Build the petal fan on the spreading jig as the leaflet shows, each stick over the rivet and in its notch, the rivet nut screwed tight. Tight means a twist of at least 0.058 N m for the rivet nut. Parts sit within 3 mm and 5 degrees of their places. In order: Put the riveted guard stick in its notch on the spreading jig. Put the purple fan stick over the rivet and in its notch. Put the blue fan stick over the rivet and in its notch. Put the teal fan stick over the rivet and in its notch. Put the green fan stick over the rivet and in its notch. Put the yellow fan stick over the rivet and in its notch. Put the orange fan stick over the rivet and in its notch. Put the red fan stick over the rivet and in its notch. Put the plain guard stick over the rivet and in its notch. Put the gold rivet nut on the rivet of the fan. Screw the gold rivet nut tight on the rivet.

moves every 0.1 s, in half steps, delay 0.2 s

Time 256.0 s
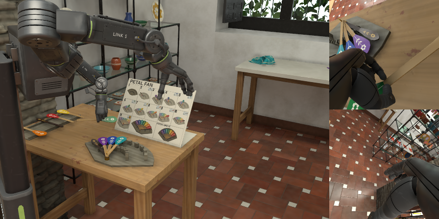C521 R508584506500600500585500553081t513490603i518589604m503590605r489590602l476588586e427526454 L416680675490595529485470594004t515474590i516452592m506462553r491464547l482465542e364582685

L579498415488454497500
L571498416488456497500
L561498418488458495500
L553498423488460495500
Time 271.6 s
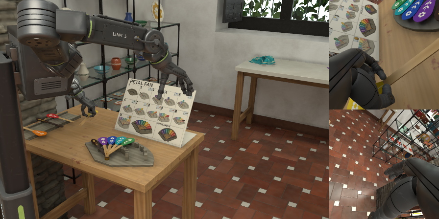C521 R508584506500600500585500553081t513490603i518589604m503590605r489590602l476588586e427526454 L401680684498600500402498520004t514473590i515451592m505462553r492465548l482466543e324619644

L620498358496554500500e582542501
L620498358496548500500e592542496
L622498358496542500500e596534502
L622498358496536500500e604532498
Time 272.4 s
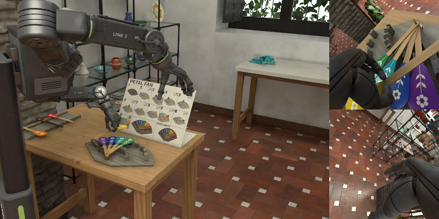C521 R508584506500600500585500553081t513490603i518589604m503590605r489590602l476588586e427526454 L439680639497600498425499566004t514473590i515451592m505462553r492465548l482466543e350629646

L573498413498506500500
L554498435
L532498460
L515498479
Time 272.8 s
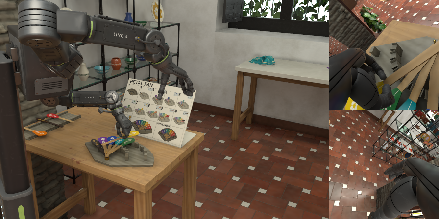C521 R508584506500600500585500553081t513490603i518589604m503590605r489590602l476588586e427526454 L453680622496600498429499571004t514473590i515451592m505462553r492465548l482466543e366632642

hold
hold
hold
hold
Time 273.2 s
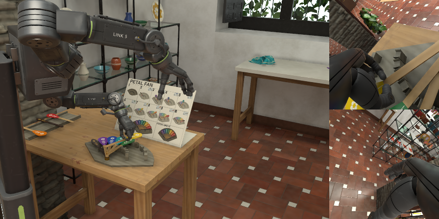C521 R508584506500600500585500553081t513490603i518589604m503590605r489590602l476588586e427526454 L456680618496600497430499571004t514473590i515451592m505462553r492465548l482466543e370633639

hold
hold
L494500502
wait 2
L496498502t502494498r500499499l500499500
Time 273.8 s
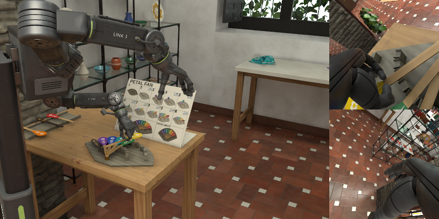C521 R508584506500600500585500553081t513490603i518589604m503590605r489590602l476588586e427526454 L456680618496600497430499571004t514473590i515451592m505462553r492465548l482466543e370633639

hold
hold
L498508500504498500500
L500516500506496502500
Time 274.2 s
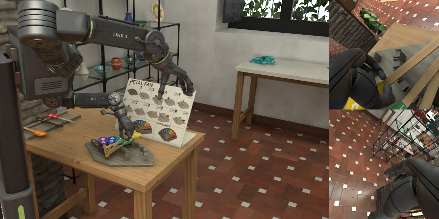C521 R508584506500600500585500553081t513490603i518589604m503590605r489590602l476588586e427526454 L456680618496600497430499571004t515473591i515451592m505462553r492464547l482465543e370633639

L500522500506496502500
L500524500
L498524500502498500500
L496524500
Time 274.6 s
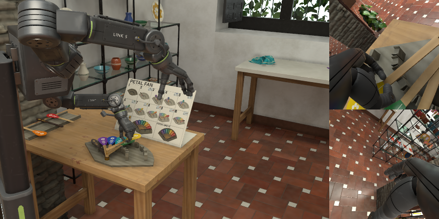C521 R508584506500600500585500553081t513490603i518589604m503590605r489590602l476588586e427526454 L457683618495600500428497570004t516473591i515451592m505462553r492464547l482465543e370634638

L496518500
hold
hold
hold
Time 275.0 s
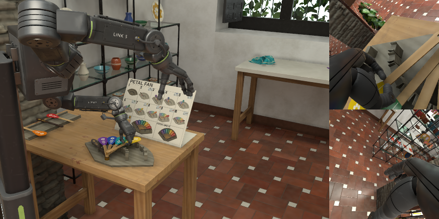C521 R508584506500600500585500553081t513490603i518589604m503590605r489590602l476588586e427526454 L457686618495600500428496569004t516473591i515451592m505462553r492464547l482465543e370634637

hold
L498488500
L498480500
L498478500504506500500
L498486500506512502500
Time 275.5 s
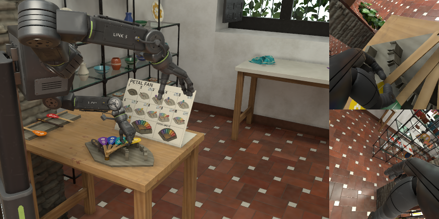C521 R508584506500600500585500553081t513490603i518589604m503590605r489590602l476588586e427526454 L457687618495600500428496569004t516473591i515451591m505462553r492464547l482465543e370634637

L498494500508516502500
L498498500506514502500t500494496i501505498
hold
hold
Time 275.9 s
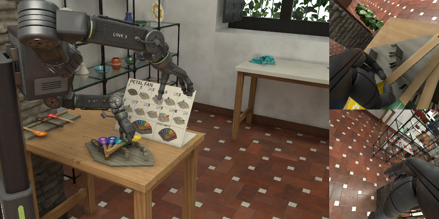C521 R508584506500600500585500553081t513490603i518589604m503590605r489590602l476588586e427526454 L457684618495600503431494573004t516473591i515451591m505462553r492464547l482465543e371633638

hold
L496500502490498495500
L494502502479494489500
L494510504479494489500
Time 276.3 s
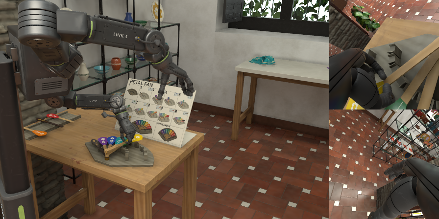C521 R508584506500600500585500553081t513490603i518589604m503590605r489590602l476588586e427526454 L457684618495600505434493575004t515473590i516451592m505462553r492464547l482465543e372633639

L496516504
L496516502
hold
Lt500495498
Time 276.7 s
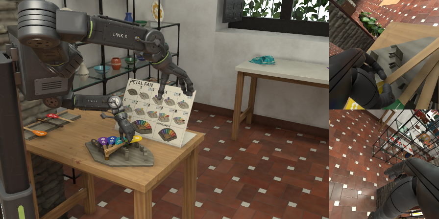C521 R508584506500600500585500553081t513490603i518589604m503590605r489590602l476588586e427526454 L456685618499600496432503573004t515473590i516451592m505462553r492464547l482465543e370633639

L498500500
hold
hold
L498488502500498496500
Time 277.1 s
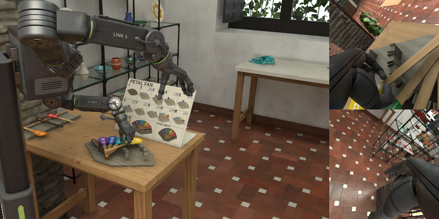C521 R508584506500600500585500553081t513490603i518589604m503590605r489590602l476588586e427526454 L456687618500600495432503573004t515473590i516451592m505462553r492464547l482465543e370634638

L498480502498496492500
L496480502497496490500
L496486500498496492500
L496494500
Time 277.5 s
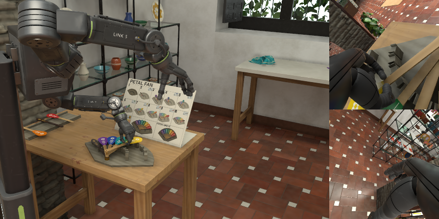C521 R508584506500600500585500553081t513490603i518589604m503590605r489590602l476588586e427526454 L457685618501600495431504573004t515473590i516451592m505462553r492464547l482465543e369634638

hold
hold
L498500500498498502500
L498502500498496504500
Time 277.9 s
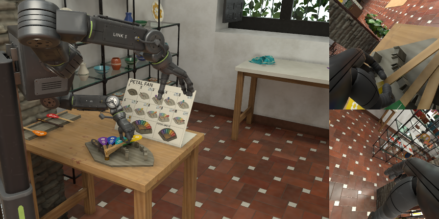C521 R508584506500600500585500553081t513490603i518589604m503590605r489590602l476588586e427526454 L457684618504600494430507571004t515473590i516451592m505462553r492464547l482465543e367634638

L498510500
L496516500
L496516500
hold
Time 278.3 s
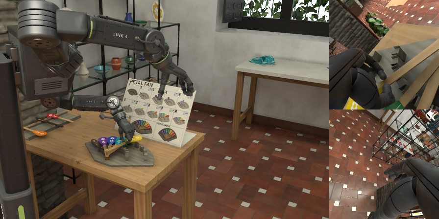C521 R508584506500600500585500553081t513490603i518589604m503590605r489590602l476588586e427526454 L457685618503600493429507570004t515473590i516451592m505462553r492464547l482465543e367634638

hold
hold
hold
L496500500502500498500
L496502500504500498500
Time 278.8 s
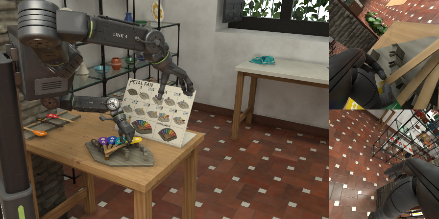C521 R508584506500600500585500553081t513490603i518589604m503590605r489590602l476588586e427526454 L457686618503600493429507570004t515473590i516451592m505462553r492464547l482465543e368634637

L498504500504500496500
L500504502504500496500
L498502502
L496500500
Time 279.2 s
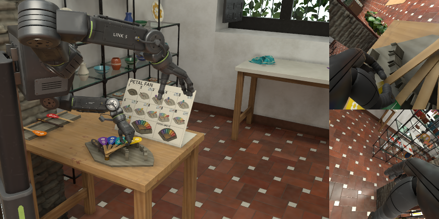C521 R508584506500600500585500553081t513490603i518589604m503590605r489590602l476588586e427526454 L457687618504600495429506570004t515473590i516451592m505462553r492464547l482465543e367634637

L496504500500500500500t501496499i501506496
L498508500496500502500
L498512502496500504500
L498514502494500506500
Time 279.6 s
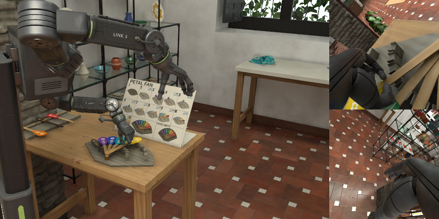C521 R508584506500600500585500553081t513490603i518589604m503590605r489590602l476588586e427526454 L457688618505600496429506570004t515474591i516451592m505462553r492464547l482465543e367634637

Lt500494497i500504498
hold
hold
hold
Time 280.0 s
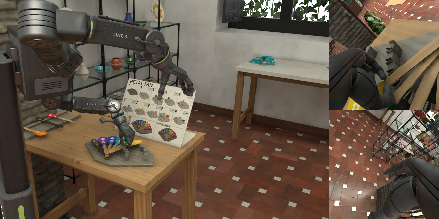C521 R508584506500600500585500553081t513490603i518589604m503590605r489590602l476588586e427526454 L457690618502600493429506570004t515474591i515451591m505462553r492464547l482465543e368634637

hold
hold
Lt501496499i501504498
L498500500t500499499i500501499
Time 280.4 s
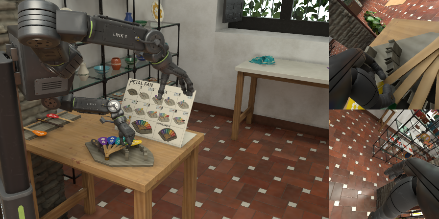C521 R508584506500600500585500553081t513490603i518589604m503590605r489590602l476588586e427526454 L457690618501600493429506570004t515473590i515451591m505462553r492464547l482465543e369634637

Lt500501500i500499500
Lt500502500i500498500
Lt500503500i500498500
Lt500504500i499495500m500501503r500500502l500501503
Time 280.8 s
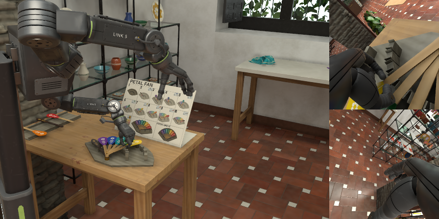C521 R508584506500600500585500553081t513490603i518589604m503590605r489590602l476588586e427526454 L457690618501600493429506570005t515474590i515451591m505462553r492464547l482465543e369634637

Lt500502500i499495500m500500505r500501503
Lm500500505r500502506l500501505
Lm500500505l500500503
Lm500501504r500500503l500500502
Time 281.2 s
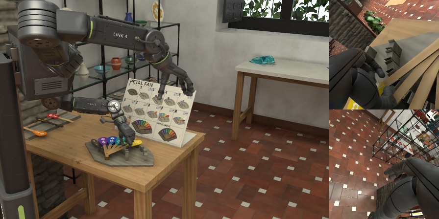C521 R508584506500600500585500553081t513490603i518589604m503590605r489590602l476588586e427526454 L457690618501600493429506570010t515477590i515445591m505463557r492465549l482466545e369634637

Lm500501503r500500502l500500501
Lm500500502r500500502l500500501
hold
Ll501501502
hold
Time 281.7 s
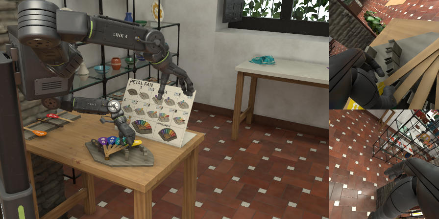C521 R508584506500600500585500553081t513490603i518589604m503590605r489590602l476588586e427526454 L457690618501600493429506570011t515477590i514444591m505463562r492466555l481466549e369634637

L496492500
L496484500
L496470500
L496460502
L485460515500502500500
L468464530500506500500
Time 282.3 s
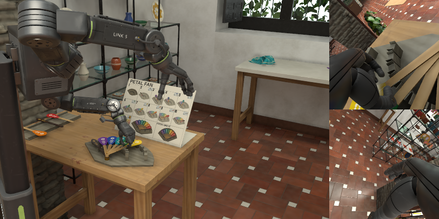C521 R508584506500600500585500553081t513490603i518589604m503590605r489590602l476588586e427526454 L457688618502600493429506570011t515477590i514444591m505463562r492466555l482467550e368634637

L445472549500510500500
L424478565500514498500
L397484582502520498500
L376490598502524498500
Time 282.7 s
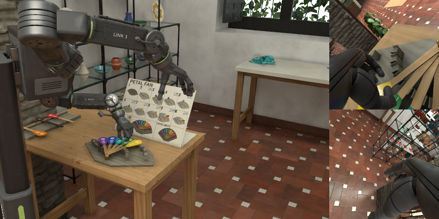C521 R508584506500600500585500553081t513490603i518589604m503590605r489590602l476588586e427526454 L453682622501600493430506572011t515477590i514444591m505463562r492466555l482467550e364633641

L360494603504530500500
L352498603502534500500e400424576
L348498597502536500500e406416572
L345500592502538500500
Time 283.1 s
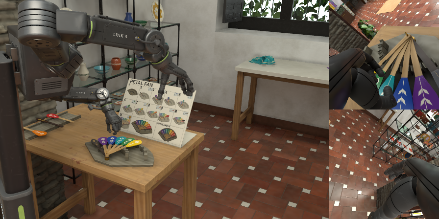C521 R508584506500600500585500553081t513490603i518589604m503590605r489590602l476588586e427526454 L436680636502600494439506579011t515477590i514444591m505463562r492466555l482467550e351627650

L343500584502540500500e419404559
L342500576504542500500e427402553
L344498568504544500500
L345500562504544500500
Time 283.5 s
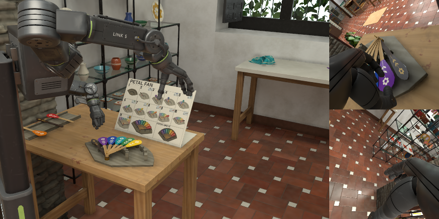C521 R508584506500600500585500553081t513490603i518589604m503590605r489590602l476588586e427526454 L412680651502600495457505590011t515477590i514444591m505463562r492466555l482467550e336613661

L345500554502546502500
L345500548502546502500
L344500540502548502500
L346498535502550502500
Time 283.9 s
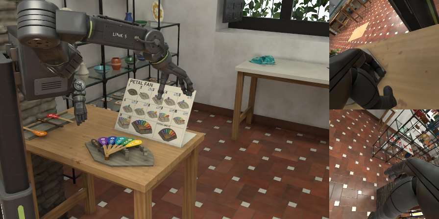C521 R508584506500600500585500553081t513490603i518589604m503590605r489590602l476588586e427526454 L388680661502600497479503598011t515477590i514444591m505463562r492466555l482467550e326598667

L348500529502550502500
L353500525502550502500
L361506517502548502500
L368512512502546502500
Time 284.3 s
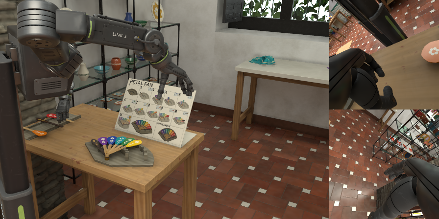C521 R508584506500600500585500553081t513490603i518589604m503590605r489590602l476588586e427526454 L364680668501600498505502600011t515477590i514444591m505463562r492466555l482467550e321584671

L376524508502544502500
L384532505502540502500
L398540502502536500500
L412540501502532500500
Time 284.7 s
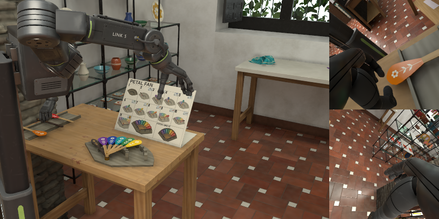C521 R508584506500600500585500553081t513490603i518589604m503590605r489590602l476588586e427526454 L343682670501600499530501595011t515477590i514444591m505463562r492466555l482467550e322574674

L432536500502526500500
L450528499502518502500
L468518498502512502500
hold
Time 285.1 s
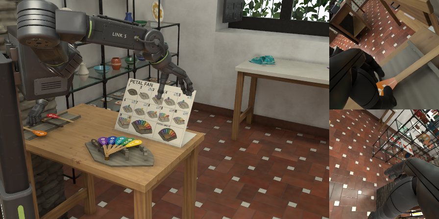C521 R507584506500600500585500553081t513490603i518589604m503590605r489590602l476588586e427526454 L328688671501600499547500588011t515477590i514444591m505463562r492466555l482467550e319577672

hold
hold
hold
hold
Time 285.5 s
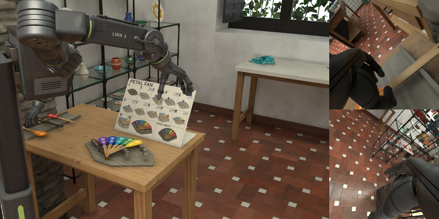C521 R508584506500600500585500553081t513490603i518589604m503590605r489590602l476588586e427526454 L324690671500600500552500586011t515477590i514444591m505463562r492466555l482467550e318579671

hold
hold
L502500500
hold
hold
L500500498
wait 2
L502502496
L506506492498500500500
L507510492
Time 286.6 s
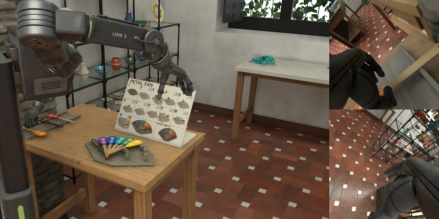C521 R507584506500600500585500553081t513490603i518589604m503590605r489590602l476588586e427526454 L324690671500600500552500586011t515477590i514444591m505463562r492466555l482467550e318579670

L506512492498498502500
L504518496
L500522498
L502520498500500500500
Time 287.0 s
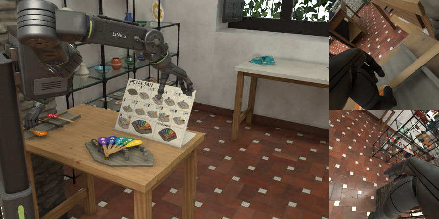C521 R508584506500600500585500553081t513490603i518589604m503590605r489590602l476588586e427526454 L325691670500600499551501586011t515477590i514444591m505463562r492466555l482467550e318581669

L500516500
hold
hold
hold
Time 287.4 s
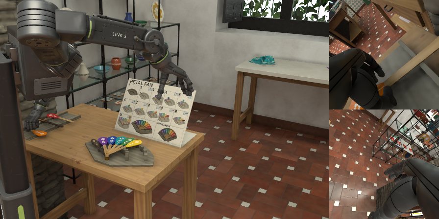C521 R507584506500600500585500553081t513490603i518589604m503590605r489590602l476588586e427526454 L325695669499600499551501586011t515477590i514444591m505463562r492466555l482467550e317585667

hold
Lt500495500i501505500
hold
Li501505500
Li500505500
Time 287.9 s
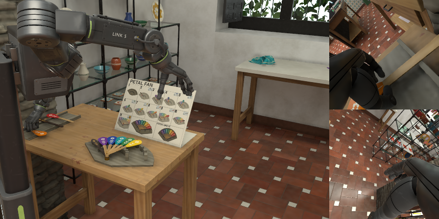C521 R507584506500600500585500553081t513490603i518589604m503590605r489590602l476588586e427526454 L325695669499600499551501586007t515475590i515447592m505463562r492466555l482467550e317586667

Li500505500
Lt500501499i500502499
Lt500498498i500503498m500500498r500500498l500500498
Lm500500497
Lt501494498i501504498r500500497
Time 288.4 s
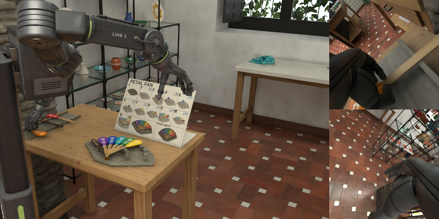C521 R507584506500600500585500553081t513490603i518589604m503590605r489590602l476588586e427526454 L325695669499600499551501586004t515474591i515451592m505463562r492466555l482467550e317586667

Li501505498m500500497l501500498
Lr500500498
Lm500500497r500500498l501500498
Lr500500498l500500498
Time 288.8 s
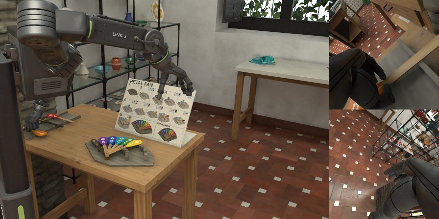C521 R508584506500600500585500553081t513490603i518589604m503590605r489590602l476588586e427526454 L325695669499600499551501586004t515473590i515451591m505463559r492466552l482467548e317586667

Lm500500497r500500498
L500500498
L500496498m500500498r500499498l500499498
L500488498
L498476500
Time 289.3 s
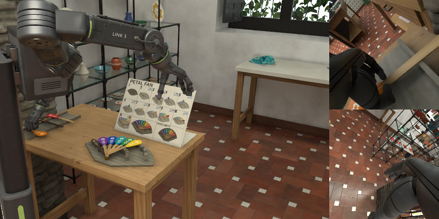C521 R508584506500600500585500553081t513490603i518589604m503590605r489590602l476588586e427526454 L325695669499600499551501586004t515474590i515451592m506463554r492466550l482467545e317586667

L502462500e505454520
L516448501500496500500m500499499r499499499l500499499
L534440500500490500500
L560442498500484500500
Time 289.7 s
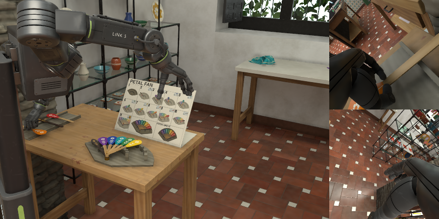C521 R507584506500600500585500553081t513490603i518589604m503590605r489590602l476588586e427526454 L325692669499600499551501586004t515473590i515451592m506463554r492465548l482466544e317582669

L582450495498476500500
L604462492498470500500
L620474491498466500500
L631484486500464500500
